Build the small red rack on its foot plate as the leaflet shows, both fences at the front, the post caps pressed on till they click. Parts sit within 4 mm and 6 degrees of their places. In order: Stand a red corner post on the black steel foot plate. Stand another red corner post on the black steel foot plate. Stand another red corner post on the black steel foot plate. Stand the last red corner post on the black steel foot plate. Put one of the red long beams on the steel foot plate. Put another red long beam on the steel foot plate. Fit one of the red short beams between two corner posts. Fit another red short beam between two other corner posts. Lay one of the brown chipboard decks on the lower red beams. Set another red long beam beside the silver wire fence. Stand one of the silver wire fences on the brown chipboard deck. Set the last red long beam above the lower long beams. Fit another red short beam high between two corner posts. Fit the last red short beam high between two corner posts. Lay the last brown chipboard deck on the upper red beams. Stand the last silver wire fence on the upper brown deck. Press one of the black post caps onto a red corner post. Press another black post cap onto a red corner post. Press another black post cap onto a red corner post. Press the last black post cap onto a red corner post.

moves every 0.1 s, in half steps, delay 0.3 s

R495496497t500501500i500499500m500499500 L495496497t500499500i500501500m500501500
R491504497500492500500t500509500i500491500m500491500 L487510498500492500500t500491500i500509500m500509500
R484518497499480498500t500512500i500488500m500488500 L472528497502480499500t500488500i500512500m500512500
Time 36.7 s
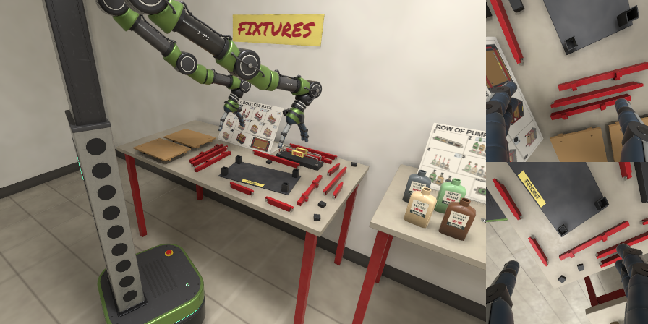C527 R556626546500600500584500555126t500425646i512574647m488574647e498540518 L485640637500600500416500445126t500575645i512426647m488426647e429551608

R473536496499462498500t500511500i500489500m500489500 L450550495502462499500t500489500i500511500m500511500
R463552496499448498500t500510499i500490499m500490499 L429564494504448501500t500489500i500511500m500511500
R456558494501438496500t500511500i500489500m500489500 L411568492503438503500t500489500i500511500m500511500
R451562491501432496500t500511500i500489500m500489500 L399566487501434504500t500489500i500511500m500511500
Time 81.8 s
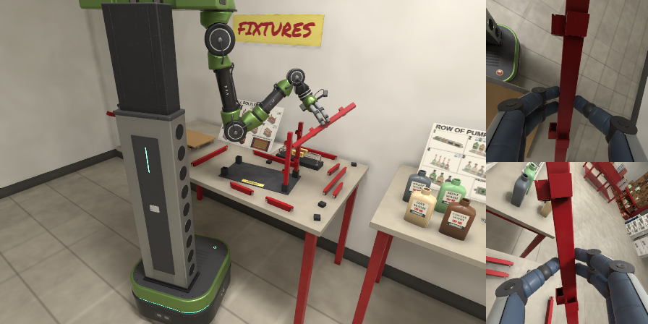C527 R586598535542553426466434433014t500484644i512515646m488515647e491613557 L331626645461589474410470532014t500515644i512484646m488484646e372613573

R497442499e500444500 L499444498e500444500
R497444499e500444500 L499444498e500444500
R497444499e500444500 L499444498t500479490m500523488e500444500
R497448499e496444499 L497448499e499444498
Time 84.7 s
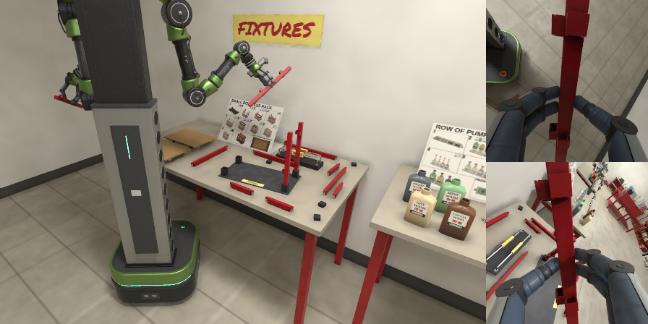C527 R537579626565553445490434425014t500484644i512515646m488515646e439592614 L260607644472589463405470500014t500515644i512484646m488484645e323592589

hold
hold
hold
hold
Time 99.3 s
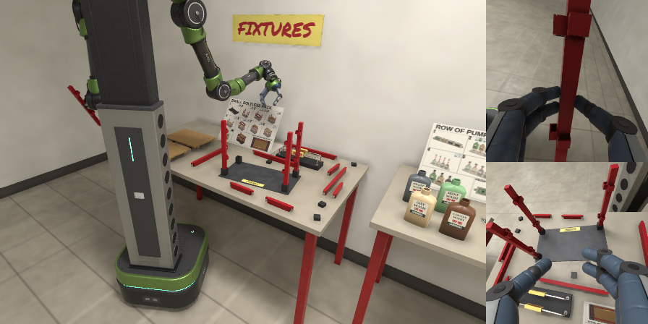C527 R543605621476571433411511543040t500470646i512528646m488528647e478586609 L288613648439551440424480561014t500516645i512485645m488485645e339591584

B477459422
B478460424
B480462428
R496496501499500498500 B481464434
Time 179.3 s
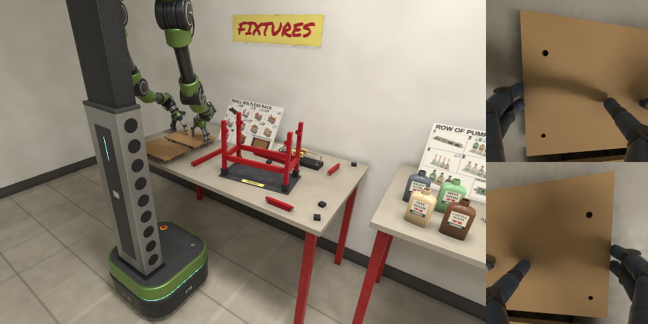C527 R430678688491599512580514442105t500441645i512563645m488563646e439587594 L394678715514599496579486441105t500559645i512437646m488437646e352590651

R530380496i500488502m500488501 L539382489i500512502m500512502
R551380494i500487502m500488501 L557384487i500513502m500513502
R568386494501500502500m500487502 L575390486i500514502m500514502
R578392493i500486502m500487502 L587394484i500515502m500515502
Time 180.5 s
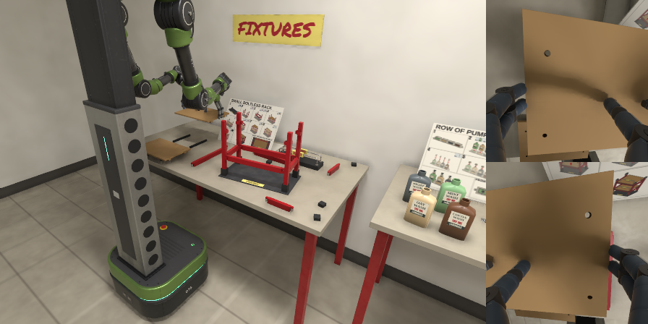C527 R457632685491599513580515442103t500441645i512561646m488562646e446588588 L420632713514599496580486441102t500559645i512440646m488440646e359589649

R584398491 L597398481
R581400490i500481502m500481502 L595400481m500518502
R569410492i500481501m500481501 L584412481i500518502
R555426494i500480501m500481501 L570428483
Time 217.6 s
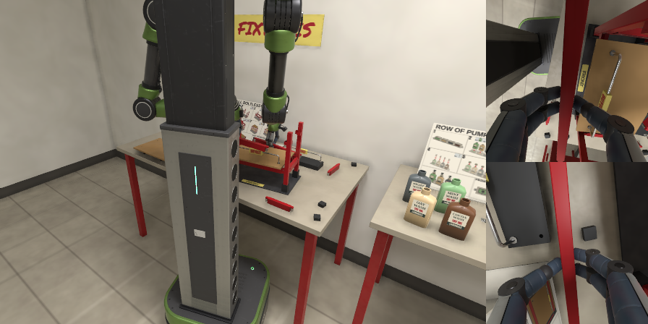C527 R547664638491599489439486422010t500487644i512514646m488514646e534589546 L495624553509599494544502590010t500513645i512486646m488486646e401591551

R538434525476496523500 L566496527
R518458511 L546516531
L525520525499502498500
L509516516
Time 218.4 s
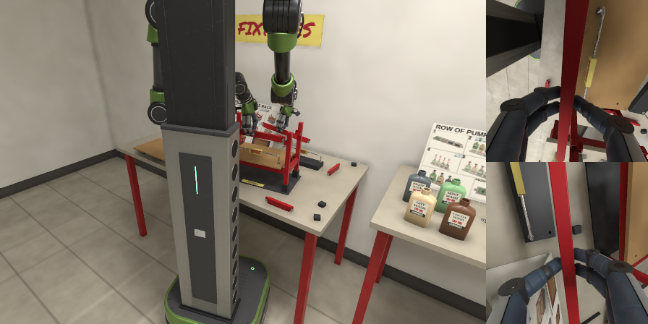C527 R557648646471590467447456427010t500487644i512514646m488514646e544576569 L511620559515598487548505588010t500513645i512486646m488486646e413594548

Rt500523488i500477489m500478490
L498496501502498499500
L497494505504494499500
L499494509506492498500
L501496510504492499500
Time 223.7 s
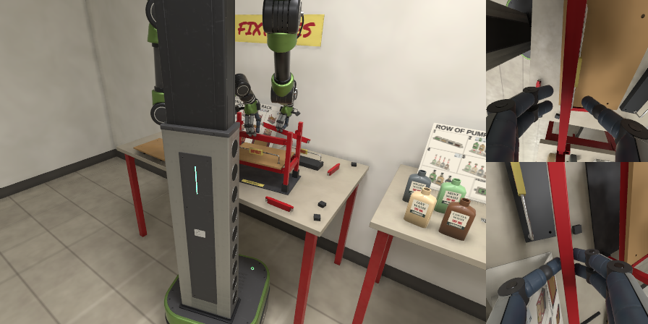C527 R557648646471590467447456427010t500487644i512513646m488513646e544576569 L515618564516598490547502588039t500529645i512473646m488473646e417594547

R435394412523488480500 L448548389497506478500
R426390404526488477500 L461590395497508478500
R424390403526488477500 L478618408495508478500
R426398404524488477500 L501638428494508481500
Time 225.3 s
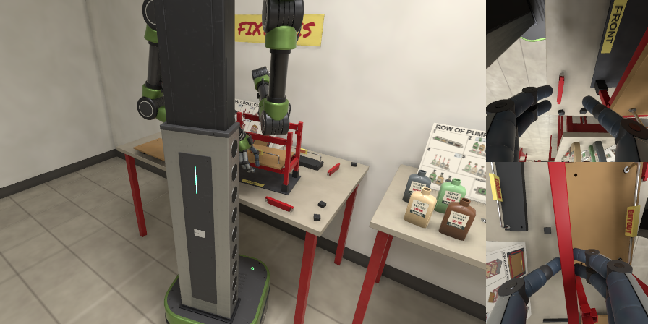C527 R530620609500600494453495412010t500487644i512513646m488513646e531594517 L513652534538591482555493583040t500529646i512473646m488472647e402591557

R501498497
R503498495497498497500
R503498491494498496500
R502496487492496494500t500522490i500476487
R499496485494494496500
R497498484497494497500
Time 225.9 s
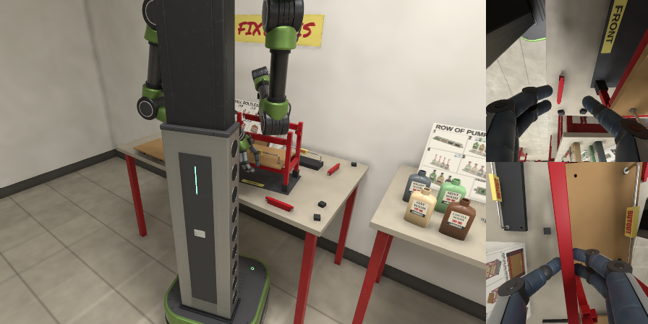C527 R530620608501600493453494412010t500486644i512513646m488513646e531594517 L513652534538591482555493583040t500529646i512473646m488472647e402591557

R493498485499494498500
R493498485499492498500
R490498489
R487498494
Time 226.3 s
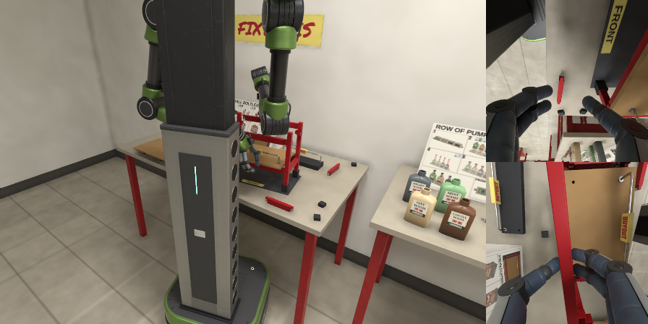C527 R530620606503599490456493410010t500486645i512512646m488513645e531594516 L513652534538591482555493583040t500529646i512473646m488472647e402591557

R485498499500498500500
R485498501
R489498497500500500500
R494498494500504500500
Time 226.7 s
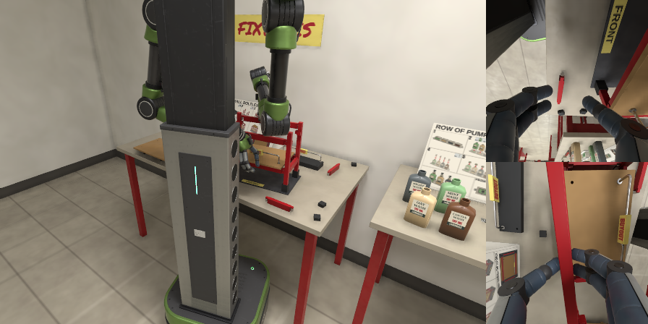C527 R528620605504599490458493409010t500486645i512512646m488513645e531595515 L513652534538591482555493583040t500529646i512473646m488472647e402591557

R494498489500508500500
R494500487499512498500t500524488i500477488m500480491
R494502487499512498500
R494506489499508496500
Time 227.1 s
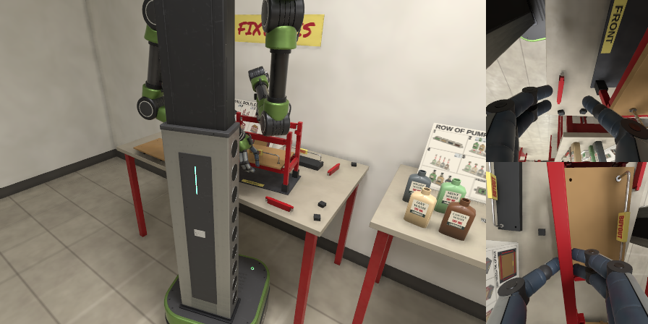C527 R527620605504599490457493410010t500486645i512512646m488512645e531595515 L513652534538591482555493583040t500529646i512473646m488472647e402591557

R497510492498504494500
R501512496
R503512497
R505510496
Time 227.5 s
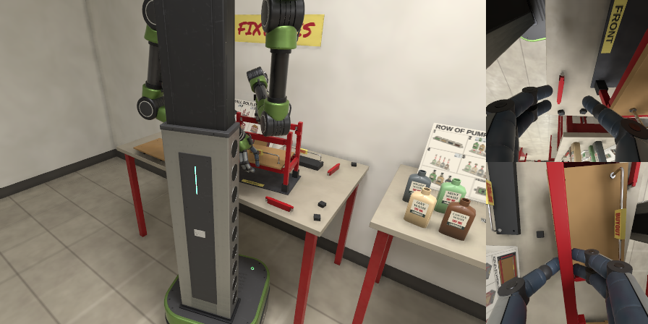C527 R526621603505599490452493412010t500486645i512512646m488512645e531595514 L513652534538591482555493583040t500529646i512473646m488472647e402591557

R504512494500500500500
R503512495501500502500
R501512497
R501512497501500504500
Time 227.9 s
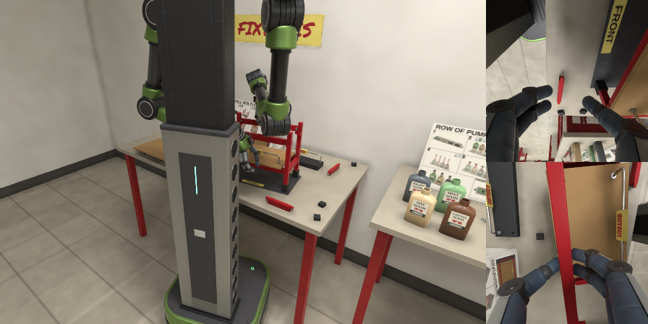C527 R527623603506599489452493412010t500486645i512512646m488513645e532594514 L513652534538591482555493583040t500529646i512473646m488472647e402591557

R499514498
R499512498501500504500
hold
hold
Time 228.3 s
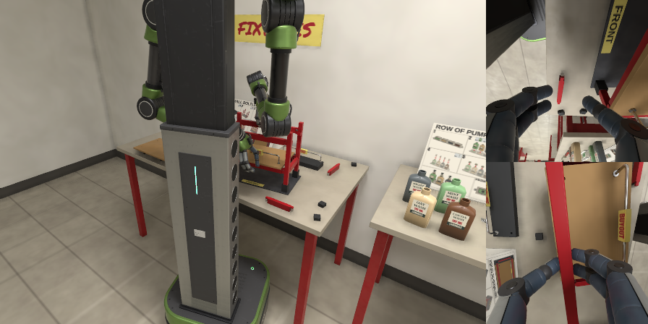C527 R527626603504599490452493412010t500486645i512512645m488513645e532594512 L513652534538591482555493583040t500529646i512473646m488472647e402591557

hold
R500498500
hold
hold
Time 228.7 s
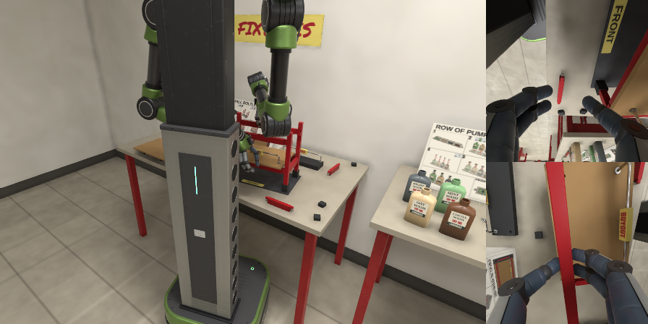C527 R527626603503600490452493412010t500486645i512512645m488513645e532594512 L513652533538591483555493583040t500529646i512473646m488472647e402591557

hold
R499498498
hold
hold
hold
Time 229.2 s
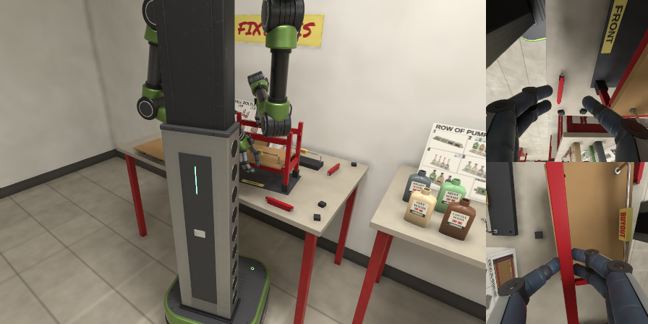C527 R527626603503599490452493412010t500486645i512512645m488513645e532594512 L513652534538591482555493583040t500529646i512473646m488472647e402591557

hold
R499504498t500512495i500488495m500489496
R501506496t500499500i500499500m500499500
Rt500499500i500501500m500501500
R501506496t500498500i500503500m500503500
Rt500497500i500504500m500504500
R499498498t500492500i500509500m500509500
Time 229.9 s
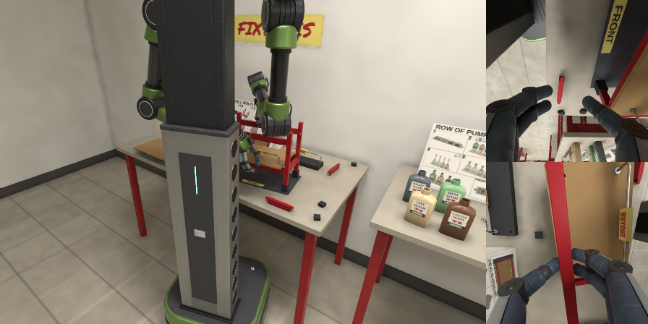C527 R527626603503599490452493412012t500484645i512513646m488513646e532594512 L513652534538591482555493583040t500529646i512473646m488472647e402591557

R499482498t500488500i500512500m500512500
R499462498t500491500
R499434498m500506500
R502416499500504500500i500503501m500503501 L501500497
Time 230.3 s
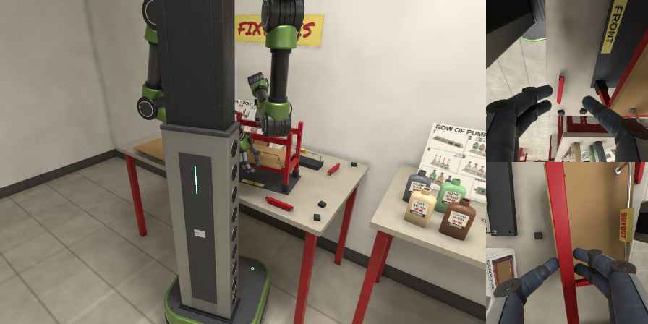C527 R527627603503599490452493412024t500478645i512519646m488520646e532594512 L513652534538591482555493583040t500529646i512473646m488472647e402591557

R518426504502522506500 L508504493
R537450511502544512500 L515506489501502502500
R553476514502560518500 L518508485501502504500
R561492518502568520500 L518508484
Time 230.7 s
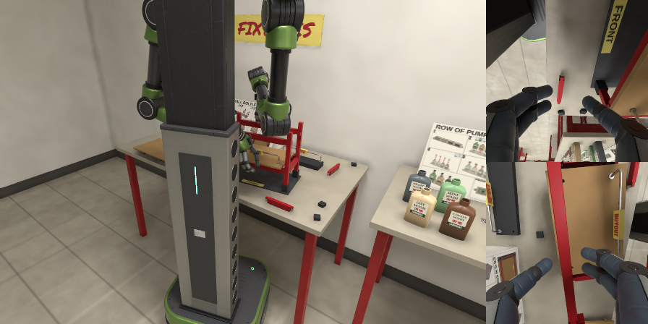C527 R527616603503600490451493413039t500471645i512527646m488528646e531594516 L513652534538591482555493583040t500529646i512473646m488472647e402591557

R563504519503570522500 L518508484501502504500
R565512518504572520500 L516506486501502504500
R565518518504572520500 L516506486501502504500
R567520518504572520500 L516506486501500504500
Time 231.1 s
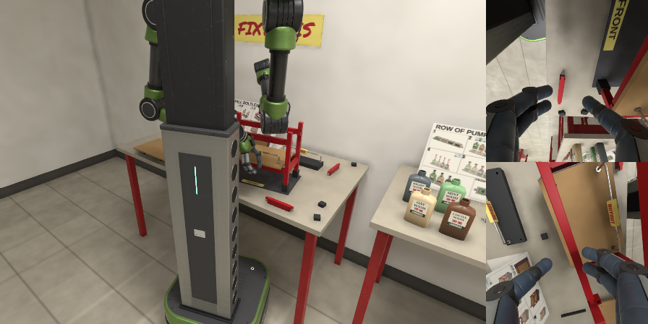C527 R535612606490599493427488432040t500471645i512528647m488528647e531594522 L516653531537591482555494583040t500529646i512473646m488472647e406592556

R569522517502572520500 L515506487501500504500
R569524517502572520500 L516506486501500504500
R569526517502572518500 L515506487501502504500
R571528517504570518500 L515506487
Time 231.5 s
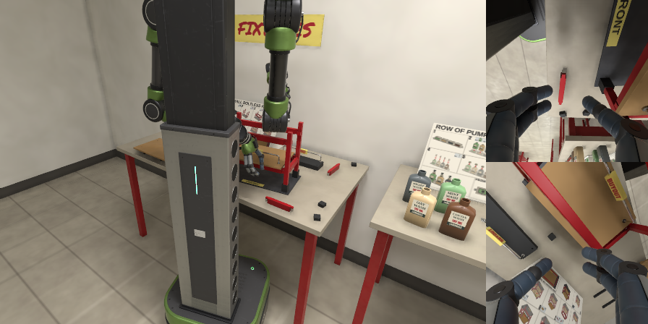C527 R545615609477597502408479466040t500471645i512528647m488528647e533594525 L518654530535592483556494583040t500529646i512473646m488472647e410593554

R571530517504570518500 L515506487499502504500
R570532515504572520500 L515506487
R570532515502572520500 L515506487501500504500
R570534513502572520500 L515506487501500504500
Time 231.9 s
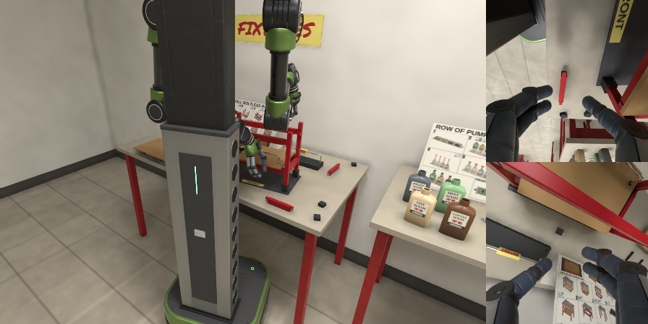C527 R556620613469594514405468503040t500471645i512528647m488528647e535593528 L521655528533593483557495582040t500529646i512473646m488472647e414594553

R570534513502572518500 L515506487
R569534511502572518500 L513506487501502504500
R568534509502572518500 L515506487
R564532508502568518500 L513506487501502504500
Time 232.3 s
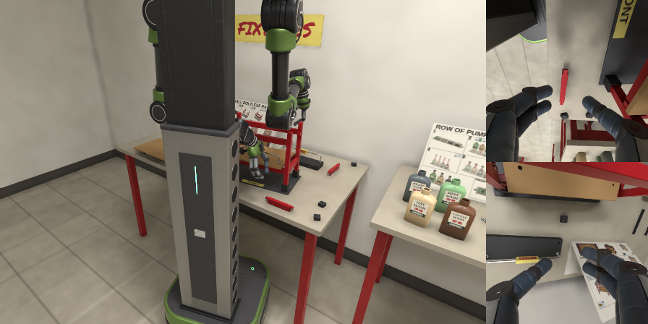C527 R568625616467590529418457539040t500471645i512528647m488528647e539593531 L524656526530594483557496582040t500529646i512473646m488472647e417594552

R546522506502550512500
R524512503500528506500
hold
hold
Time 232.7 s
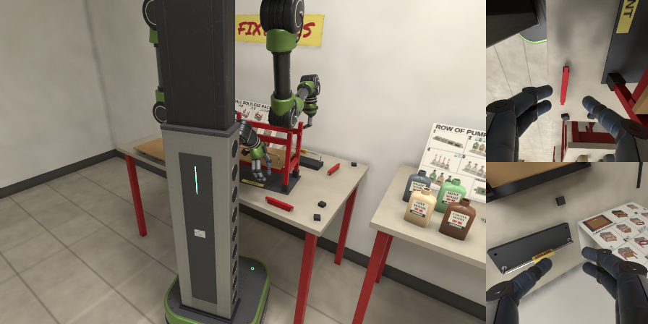C527 R579631618471586542444449566040t500471645i512528647m488528647e543592533 L526658524529594483558497581040t500529646i512473646m488472647e421594550

hold
hold
hold
L499500498
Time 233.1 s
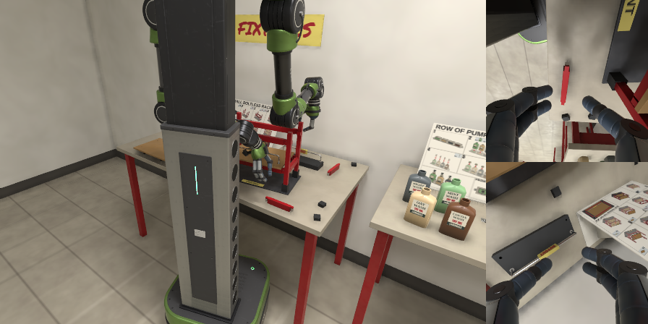C527 R581632618473586544451448570040t500471645i512528647m488528647e543592534 L526658524528595483558497581040t500529646i512473646m488472647e421594550

R497498499
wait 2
R517508501500522506500 L503500495
R537520503502544512500 L508502491501500502500
R553528501501562516500 L511504490
R559532499500570519500 L515506487501500504500
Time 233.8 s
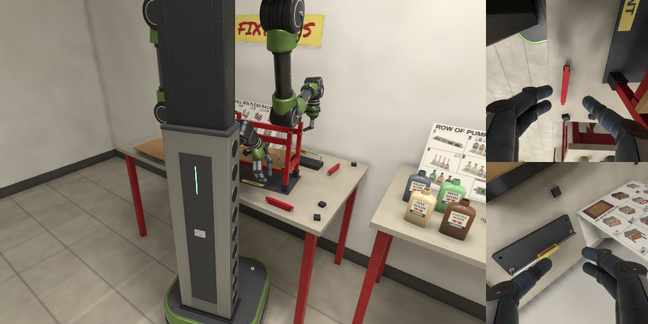C527 R581632618473586544451448570040t500471645i512528647m488528647e543592534 L526658524528595483558497581040t500529646i512473646m488472647e421594550

R558532496500572519500 L515506487
R555532494498572520500 L515506487499500504500
R552530491498572520500 L513506487
R551528487498572520500 L511506488501502504500
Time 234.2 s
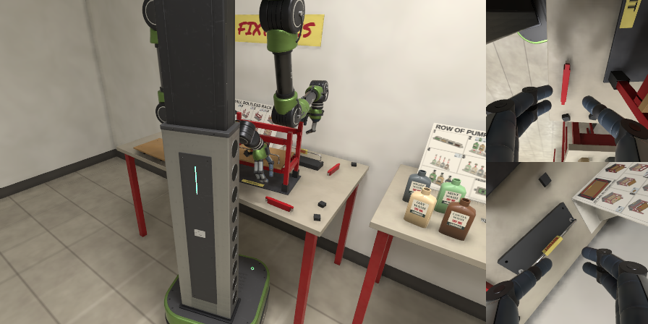C527 R589636619482583552481445581040t500471645i512528647m488528647e546591535 L528659522527595484558498581040t500529646i512473646m488472647e425594549

R547528484498572520500 L511504488
R545526483497572522500 L511504488501502504500
R542524482497572522500 L513504487
R541524478497572522500 L513506487
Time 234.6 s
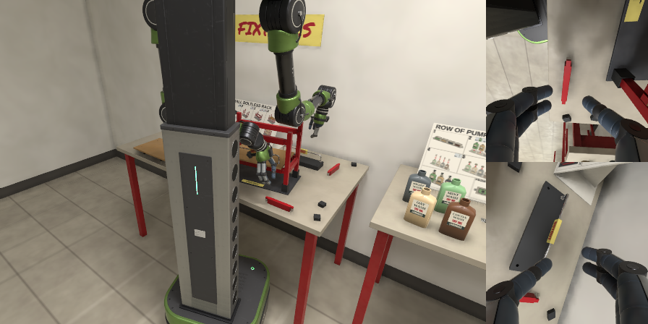C527 R598642618494583556521446582040t500471645i512528647m488528647e549590535 L531660520525596484558499581040t500529646i512473646m488472647e428594547

R539524477494570521500 L511506488501500504500
R535522474494570521500 L511506490
R534522474494570521500 L511504490501500504500
R533522472495572523500 L511506490
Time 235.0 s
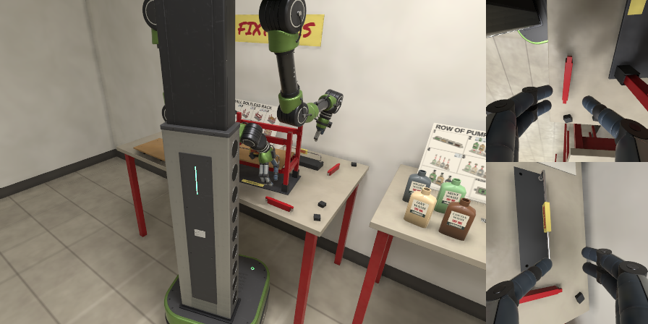C527 R606646615507584554557452566040t500471645i512528647m488528647e552590535 L533661519523596484559499581040t500529646i512473646m488472647e431594546

R533522472495572523500 L511506488499502503500
R532522470495572523500 L511506488499502503500
R530524471495570523500 L511506488501502504500
R530524471495570523500 L511506490
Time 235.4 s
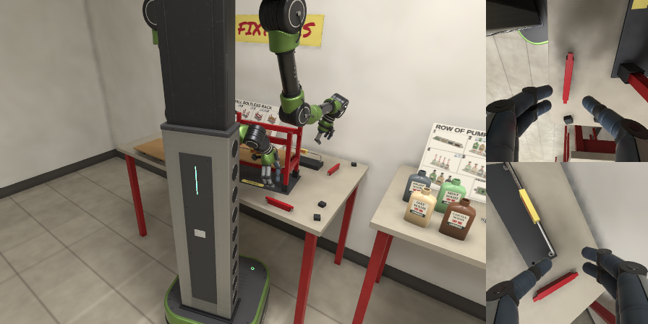C527 R612650611516587547584463539040t500471645i512528647m488528647e554590534 L535662517521597485559500581040t500529646i512473646m488472647e435594544

R528524470495570523500 L511506490501500504500
R528524470495570523500 L510506491
R526526470495570523500 L510508491
R528528470495572523500 L509508489501500502500
